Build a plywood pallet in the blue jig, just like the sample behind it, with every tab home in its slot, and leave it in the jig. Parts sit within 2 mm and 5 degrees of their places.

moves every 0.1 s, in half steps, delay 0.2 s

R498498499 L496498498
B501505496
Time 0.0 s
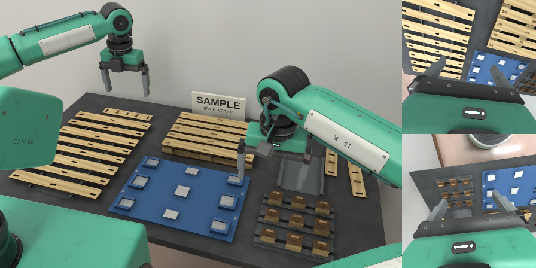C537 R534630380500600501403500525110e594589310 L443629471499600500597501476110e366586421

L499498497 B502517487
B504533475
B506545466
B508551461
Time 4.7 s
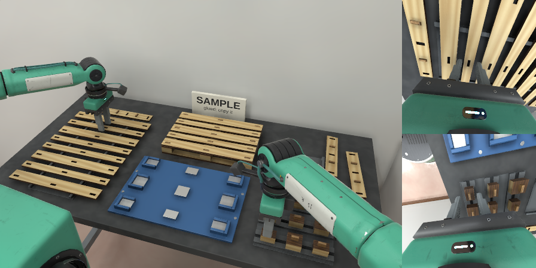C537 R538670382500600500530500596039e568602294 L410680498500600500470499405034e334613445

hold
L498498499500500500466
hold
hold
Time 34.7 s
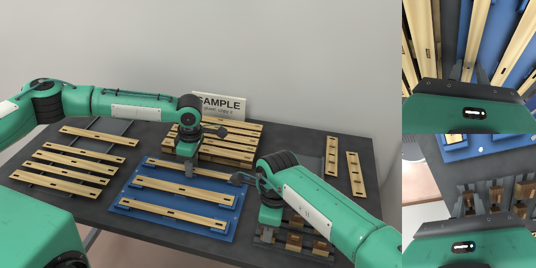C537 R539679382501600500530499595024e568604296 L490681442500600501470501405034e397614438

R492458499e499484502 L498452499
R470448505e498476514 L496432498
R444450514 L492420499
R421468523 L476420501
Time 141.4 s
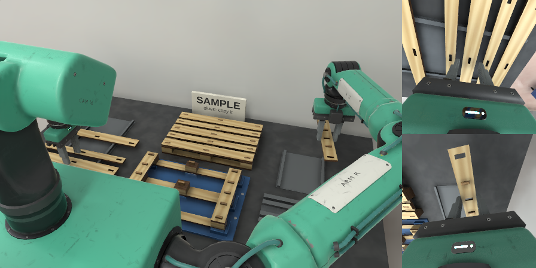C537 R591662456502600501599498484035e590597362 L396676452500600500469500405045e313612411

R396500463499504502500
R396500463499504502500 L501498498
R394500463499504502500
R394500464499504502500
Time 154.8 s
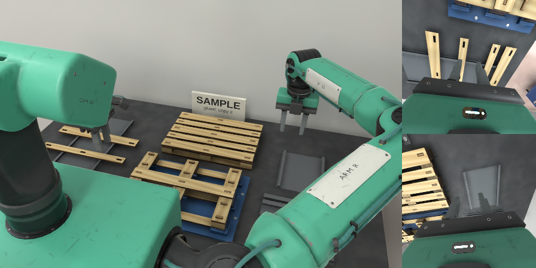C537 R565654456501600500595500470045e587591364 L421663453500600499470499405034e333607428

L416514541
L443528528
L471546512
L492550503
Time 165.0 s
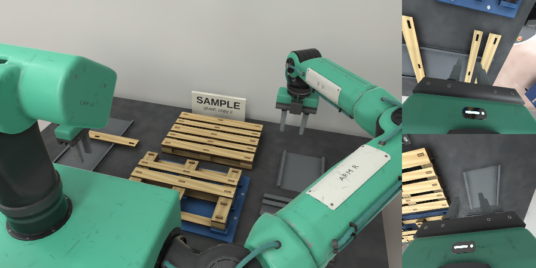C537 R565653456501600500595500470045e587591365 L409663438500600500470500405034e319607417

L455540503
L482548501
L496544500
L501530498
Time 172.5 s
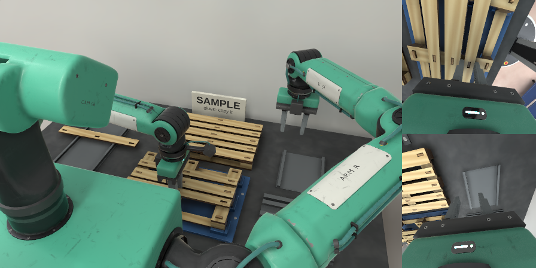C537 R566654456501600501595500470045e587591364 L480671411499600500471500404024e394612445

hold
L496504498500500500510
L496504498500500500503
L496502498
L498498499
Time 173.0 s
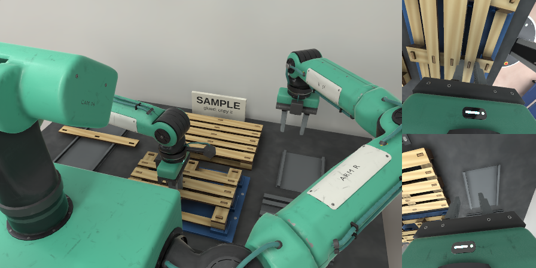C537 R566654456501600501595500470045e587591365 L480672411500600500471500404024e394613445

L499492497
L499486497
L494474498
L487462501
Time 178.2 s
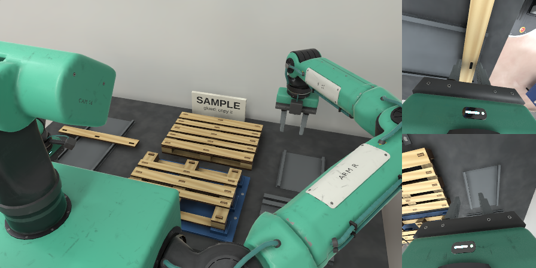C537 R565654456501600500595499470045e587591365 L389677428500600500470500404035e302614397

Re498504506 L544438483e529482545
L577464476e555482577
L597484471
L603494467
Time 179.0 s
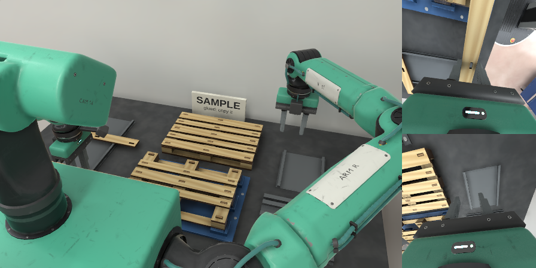C537 R565654456501600500595499470045e587591365 L418662420499600500471500404035e323609421

L602498469e619492562
L603498467
L601498466
L601498466
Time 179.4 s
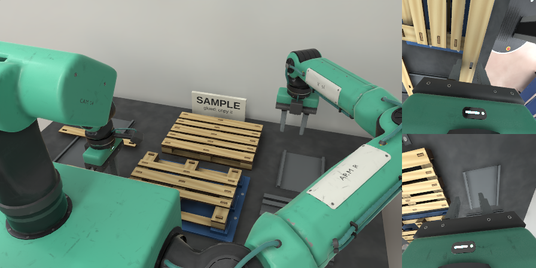C537 R566654456501600500595499470045e587591365 L440663413499600500471500404035e348607436

L600498468
L598500467
L593506469
L582516474e592508502
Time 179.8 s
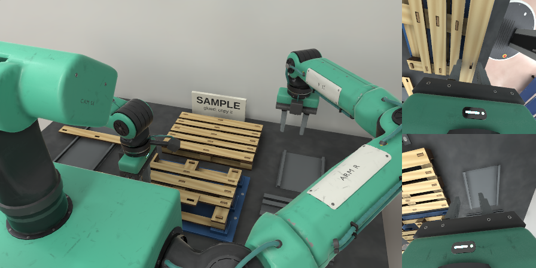C537 R566654456501600500595500470045e587591365 L462663406499600500471500404035e375607444

L553528483e559514499
L521532491e524520499
L503522499e504518500
Le498508499
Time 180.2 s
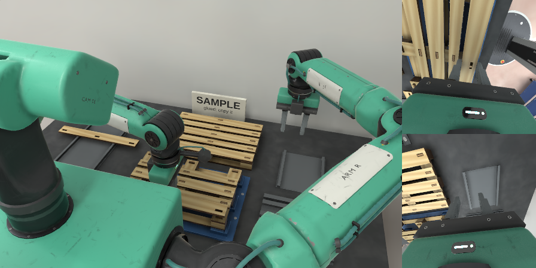C537 R566654456501600501595500470045e587591365 L477668401499600500470500404035e395608444

hold
hold
hold
hold
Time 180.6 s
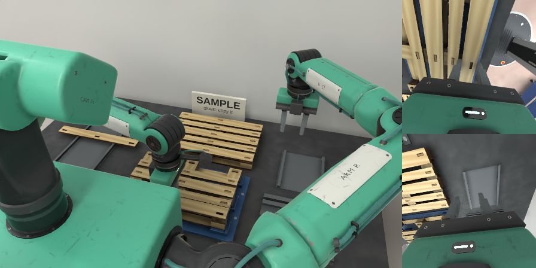C537 R566654456501600500595500470045e587591365 L478669401500600500471500404035e396611444

hold
hold
L496498498
L494498498
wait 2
L498500499
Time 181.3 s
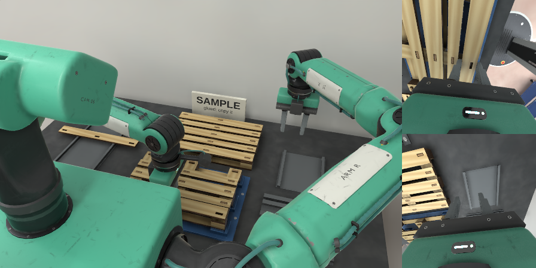C537 R566654456501600501595500470045e587591365 L477669401500600500470500404035e396611444

hold
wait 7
L498500499
L498502499
L498502499
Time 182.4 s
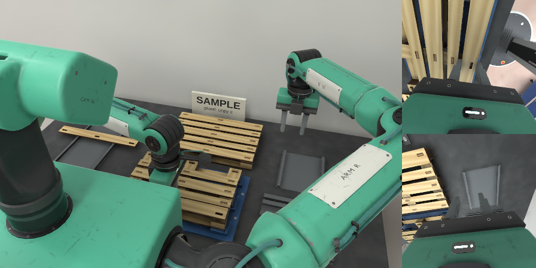C537 R566654456501600501595500470045e587591365 L477670401500600500470500404035e396611444

L498502499
L498504499
L498504499
L499506497
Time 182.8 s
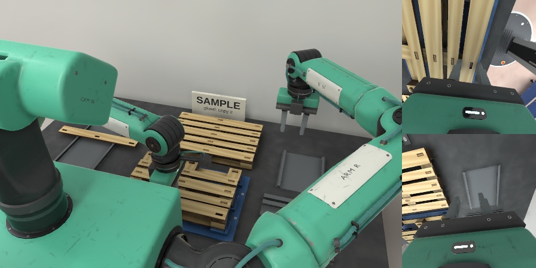C537 R566654456501600501595500470045e587591365 L477671401500600500470500404035e396611444

L497510497
hold
hold
L496504498500500500510
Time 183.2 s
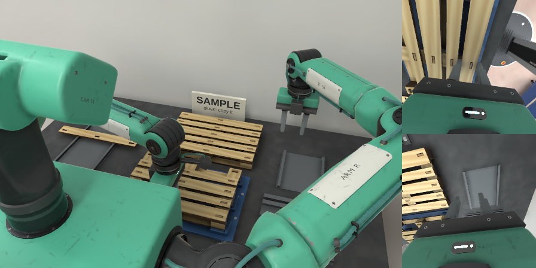C537 R566654456501600501595500470045e587591365 L477672401500600500470500404035e396612444

L496504498500500500503
hold
hold
L498496499
L498490499
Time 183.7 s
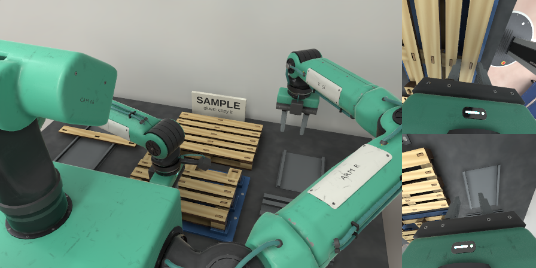C537 R566654456501600501595500470045e587591365 L477672401500600500470500404037e396612444

L498482499
L494468504500494500500
L486458512500484500507
L468464534500462500500
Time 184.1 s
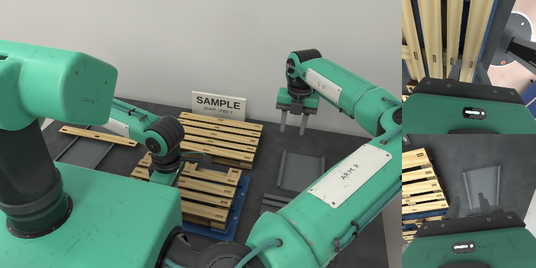C537 R566654456501600500595500470045e587591365 L477670401500600500471500404038e396611444

L449478555500440500500e424486501
L440490566500430500500e415488497
L439496568500428500500
L441498569500426500500
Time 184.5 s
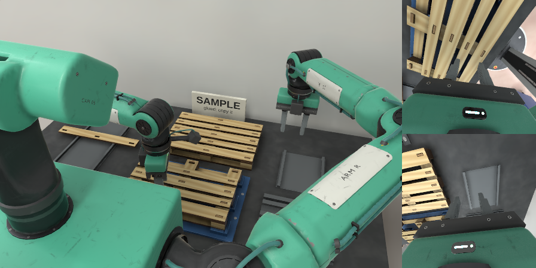C537 R566654456501600500595500470045e587591365 L470663410500600500504500400045e386607445

L441498569500426500500
L439498568500426500500
L439498568500426500500
L442498567500428500500
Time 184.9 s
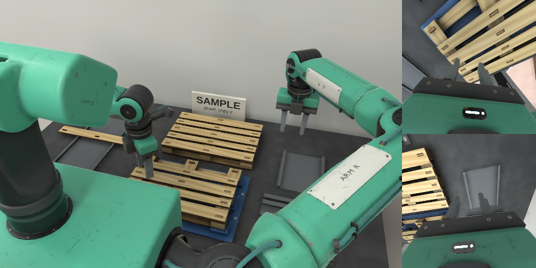C537 R566654456501600501595500470045e587591364 L457663426500600500557500418045e368607443

L442498567502428501500e443498481
L442500567502428501500e446492480
L442498567500428500500
L442498567500426500500
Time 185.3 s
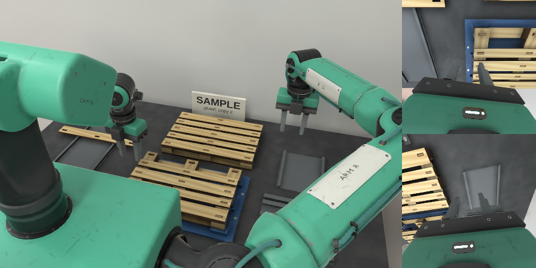C537 R566654456501600500595500470045e587591364 L444663441500600500592500460045e353607439

L441498569500426500500
L441498569500428500500
L442498567500428500500
L442498567502428501500e476496486
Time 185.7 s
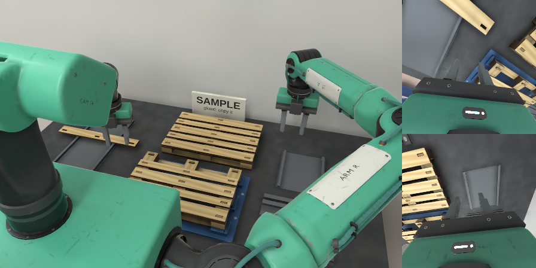C537 R565654456501600500595500470045e587591364 L432663456500600500599500515045e343607434

L442498567502428501500
L442496567500426500500
L442498567500426500500
L443508565502430501500
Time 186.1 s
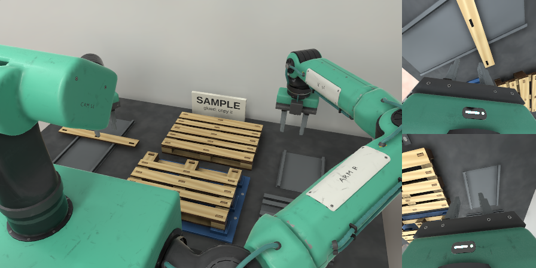C537 R565654456501600501595500470045e587592364 L419663471500600500576500565045e336607430

L449518559502436501500e498502499
L466532540500456500500e505510504
L483544519500478500500e505520504
L493548506502492501500e507520505
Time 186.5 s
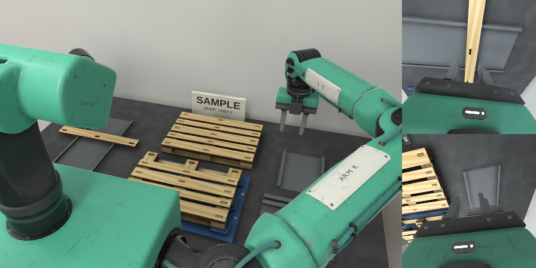C537 R565653456501600500595499470045e587592364 L408666485500600500535501594045e333608429

L499538502
L502520496
hold
L499498497
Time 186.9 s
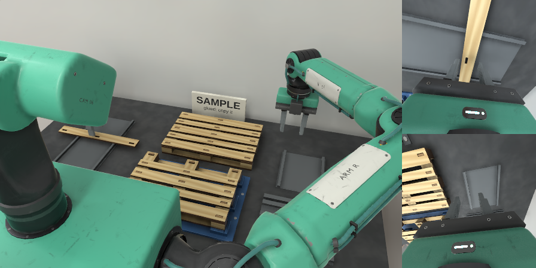C537 R565654456501600500595499470045e587591365 L407676487499600500529500596045e334612429

hold
hold
L501498498
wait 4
L501496498
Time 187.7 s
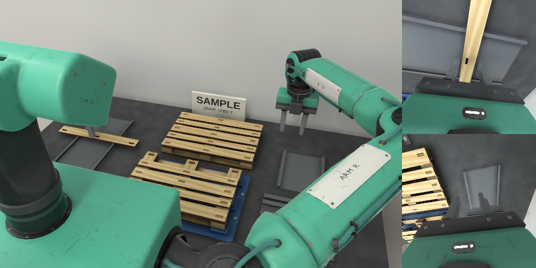C537 R565654456501600500595499470045e587591364 L407676486499600500529500596045e334612429

L503496497
hold
hold
hold
L499514497
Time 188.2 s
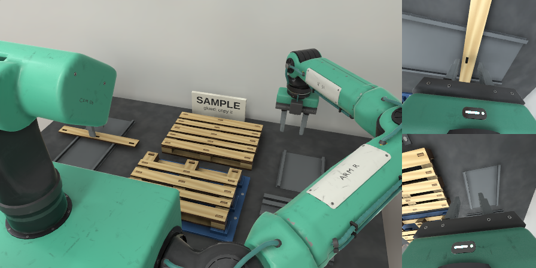C537 R565654456501600500595499470045e587591364 L407676486499600500529500596045e334612429

L501528498
L501524498
L501512498500500500460
L499502497500500500460
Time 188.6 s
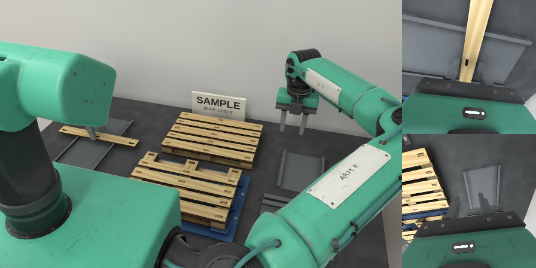C537 R565654456501600500595499470045e587591364 L407680486499600500529500596045e334613429

L499500497500500500465
hold
L501496498
L501476498
L502452496
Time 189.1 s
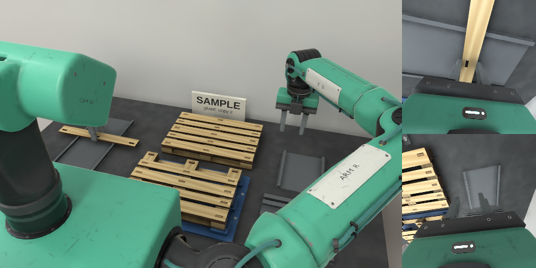C537 R565654456501600501595499470045e587591364 L407681486499600500529500596035e334614429

L504430495502504501500
Re496500505 L510422491502512501500e507468505
L532436481500536500500e516470509
L555462467500560500500
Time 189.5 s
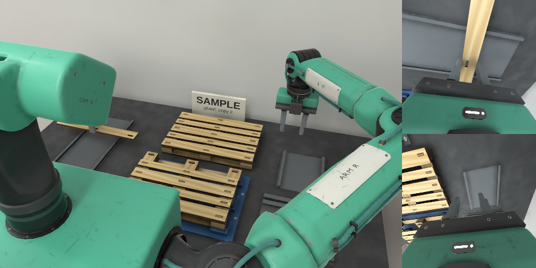C537 R565654456501600500595499470045e587591364 L408670486499600501532500595035e334611429

L566482460499570502500
L568492461500572500500
L568498461500574500500
L568500461500574500500e543496522
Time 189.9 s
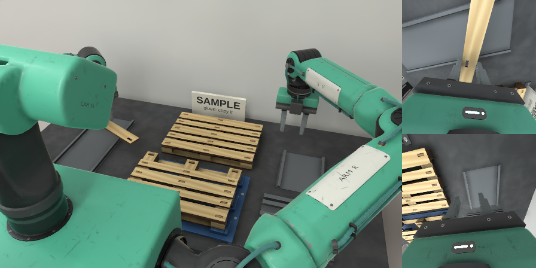C537 R565653456501600501595499470045e587591364 L420662479499600501569500572035e338607432

L566500460498574499500
L566498460498574499500
L566500460500574500500
L568498461500574500500
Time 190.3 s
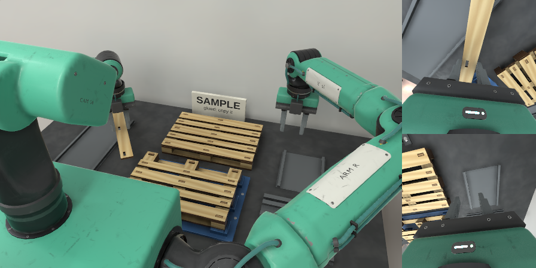C537 R565654456501600500595499470045e587591365 L434663471499600500597500524035e347607436

L568498461500572500500e557496519
L566498460500572500500
L566496460501574498500
L566498460501574498500
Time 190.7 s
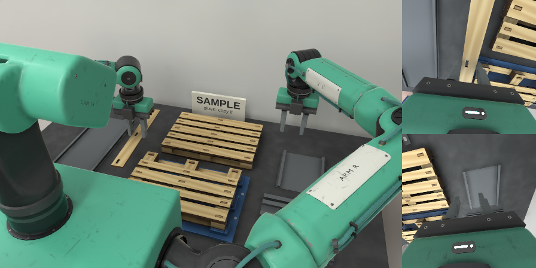C537 R565654456501600500595499470045e587591364 L449663463499600500595501468035e358607440

L566498460500574500500
L566498462500574500500e566500512
L566498462500574500500e565498510
L566498460501574498500e564502507
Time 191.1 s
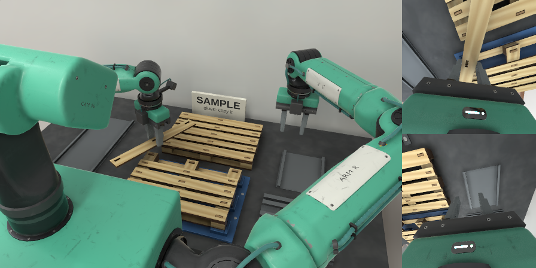C537 R566654456501600501595499470045e587591364 L464663455499600500563500422035e370608443

L566500460501572498500e569504505
L566500462500572500500e568500502
L563506463500572500500
L558516465501564498500
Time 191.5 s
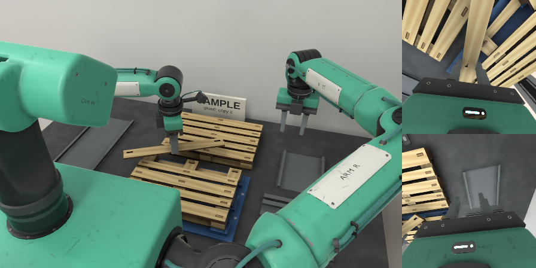C537 R566654456501600500595500470045e587591364 L479663446500600500512500401035e384607445

L538526477501544498500
L516532487500522500500
L502522496
L499506497
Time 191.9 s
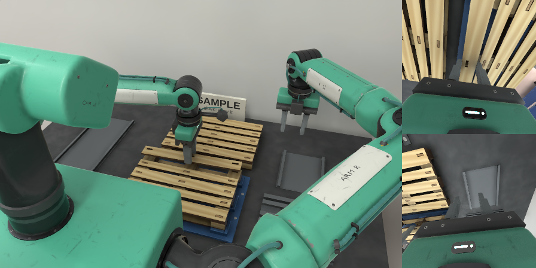C537 R566654456501600501595500470045e587591364 L489668440499600500472500404035e396609444

hold
hold
hold
hold
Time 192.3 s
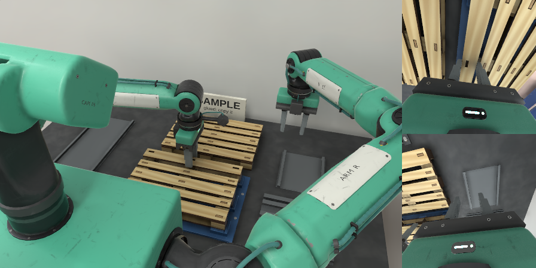C537 R566654456501600501595500470045e587591364 L490670440499600500471500404035e397611444

hold
hold
L496498500
L496498500500502500500
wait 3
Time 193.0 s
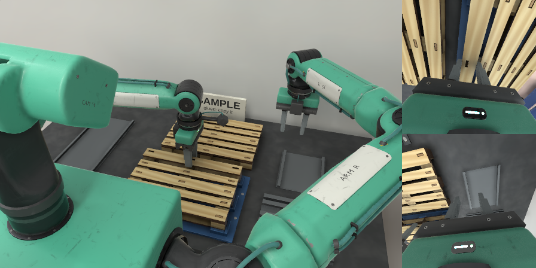C537 R566654456501600501595500470045e587591364 L489670440499600500470500405035e397611444

hold
L496498498
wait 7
L496500498
L496502498
L496502498
L496502498
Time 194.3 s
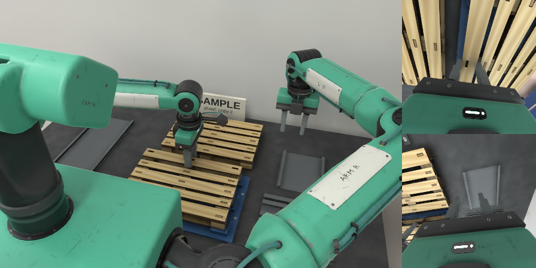C537 R566654456501600501595500470045e587591364 L489670440499600500470500405035e397611444

L498502499
L498508499
L498512499
hold
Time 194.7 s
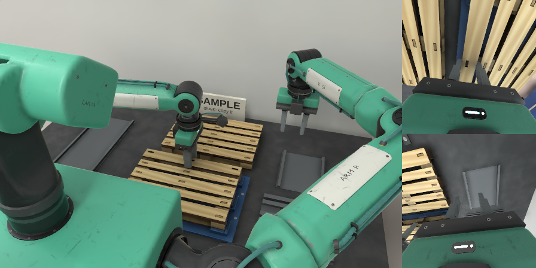C537 R566654456501600501595500470045e587591364 L489671440499600500470500405035e396612444

hold
hold
L498504499501500498510
L498504499501500498503
L495502496500500500500
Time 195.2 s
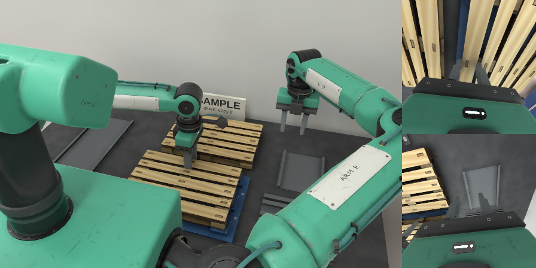C537 R566654456501600501595500470045e587591364 L489672440499600500470500405035e397612444

L496496498
L498490499
L498484499
L498474499
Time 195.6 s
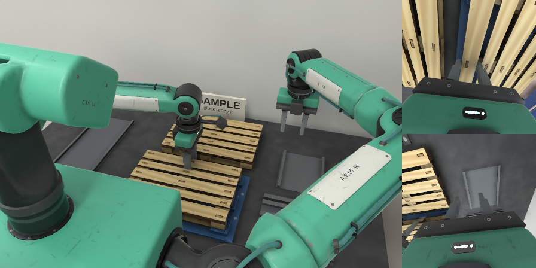C537 R566654456501600501595500470045e587591364 L489672440500600500470500404038e396613444

L498458499
L494440500500500500522e498466499
L487426501e492458499
L467426506e472462499
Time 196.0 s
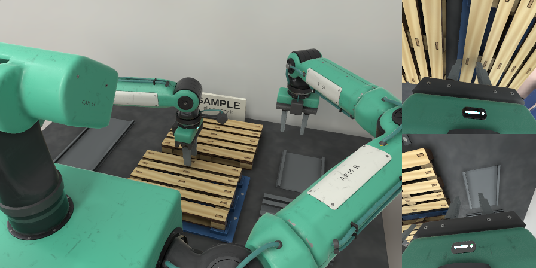C537 R566654456501600500595500470045e587591364 L489667441500600500470500404038e396610444

L439438516
L416454524
L404468527
L400476528
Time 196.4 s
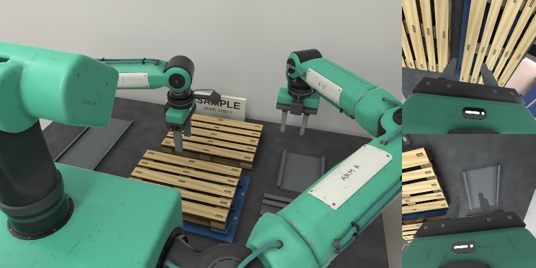C537 R566654456501600501595500470045e587591364 L482652443500600500471500404060e389602444

L400478528e408494486
L402476528e414492482
L402476527e416496478
L415480523e427500478
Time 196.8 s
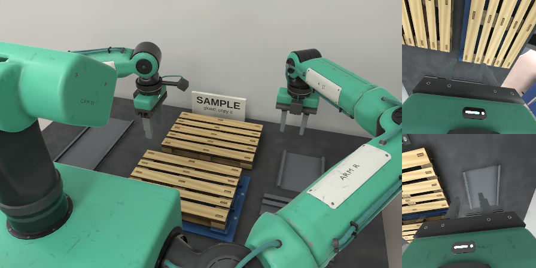C537 R566654456501600500595500470045e587591364 L461646449500600500471500404060e369600442

L434484518e447502482
L461490510e470502490
L484496502e493500497
hold
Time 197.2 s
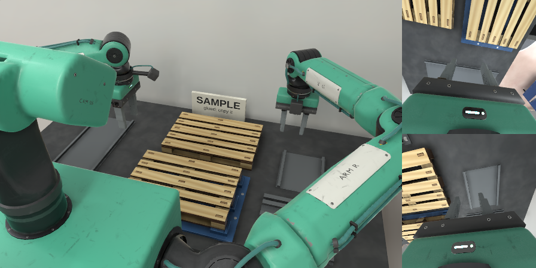C537 R565653456501600501595499470045e587591364 L443642455500600500470500404060e353600438

hold
hold
L498498499
hold
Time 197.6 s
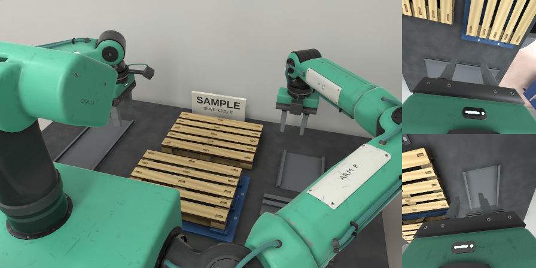C537 R566654456501600500595500470045e587591364 L441642455500600500471500404060e351600437

hold
hold
hold
hold
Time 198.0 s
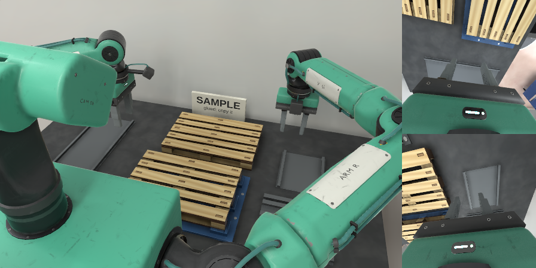C537 R565654456501600500595499470045e587591364 L441642455500600500471500404060e351599437

hold
hold
hold
hold
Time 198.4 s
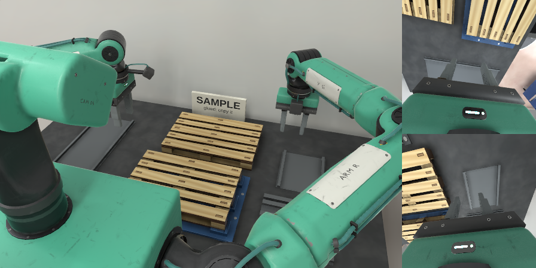C537 R565654456501600500595499470045e587591364 L441642455500600500471500404060e351599437

done
